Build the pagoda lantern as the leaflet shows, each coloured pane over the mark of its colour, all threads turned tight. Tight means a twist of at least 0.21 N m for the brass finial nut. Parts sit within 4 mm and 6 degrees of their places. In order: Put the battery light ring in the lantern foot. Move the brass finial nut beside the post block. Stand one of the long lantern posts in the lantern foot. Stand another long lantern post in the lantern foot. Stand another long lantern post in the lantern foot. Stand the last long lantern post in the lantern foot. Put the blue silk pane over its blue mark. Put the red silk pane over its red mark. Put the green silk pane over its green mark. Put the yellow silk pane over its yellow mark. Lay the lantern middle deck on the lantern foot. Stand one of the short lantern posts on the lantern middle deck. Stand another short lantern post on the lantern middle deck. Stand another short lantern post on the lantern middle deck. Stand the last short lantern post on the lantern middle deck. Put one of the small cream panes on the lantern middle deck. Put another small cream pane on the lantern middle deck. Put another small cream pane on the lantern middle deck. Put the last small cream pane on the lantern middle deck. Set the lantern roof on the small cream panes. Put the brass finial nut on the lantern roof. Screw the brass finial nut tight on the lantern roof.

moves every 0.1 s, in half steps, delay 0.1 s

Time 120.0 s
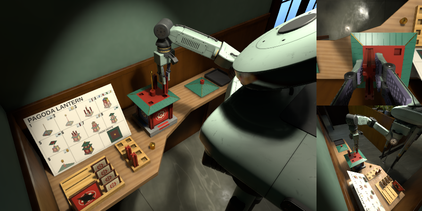C541 R506648470500600500419500441021e583615432

R499502502
hold
hold
hold
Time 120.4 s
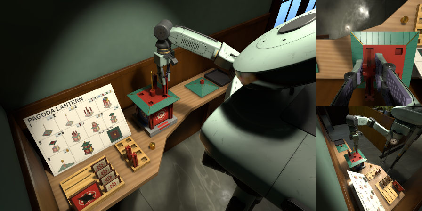C541 R506649470500600500419500441021e583615432

R500508500
R498518499500498500500
R498522499
R500524500
R500524500
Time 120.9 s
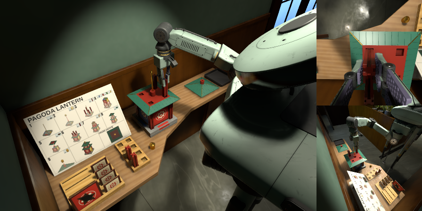C541 R506652470500600500420500441021e584617433

R500522500
R500512500
hold
hold
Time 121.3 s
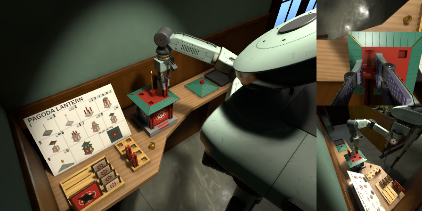C541 R506656470500600500420500441021e584620433

R500500500500500500514
hold
hold
hold
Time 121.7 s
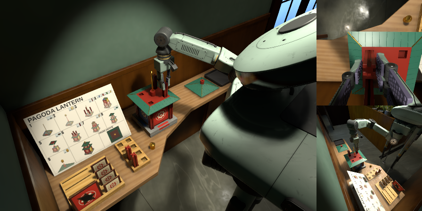C541 R506656470500600500420500441031e584620433

hold
hold
R500492500
R500480500
R498460499e491474495
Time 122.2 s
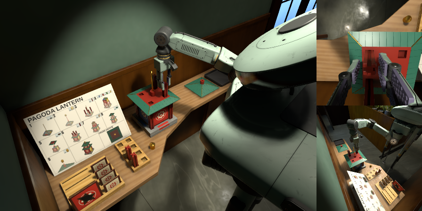C541 R506655470500600500420500441035e584619433

R496440495e486462492
R486444477
R468470455
R455500436500500500503
